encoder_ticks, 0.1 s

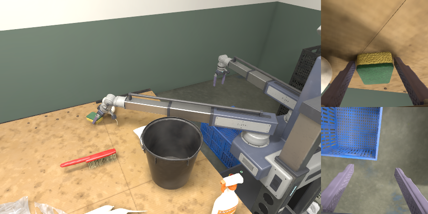R joints 0 154 189 0 -90 0, 793 -170 742, 0 0 -100, 0 100 0, 80. L joints 52 212 236 10 -56 -18, 688 916 785, 46 34 -82, -60 80 0, 76. Torso joints 491. Camera -510 1008 1705, 73 -34 -59, -42 -91 0
2048,154,189,2048,1023,2048,80,2634,212,236,2164,1408,1847,76,491

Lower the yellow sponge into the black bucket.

2048,154,189,2048,1023,2048,80,2634,211,235,2161,1411,1847,36,491
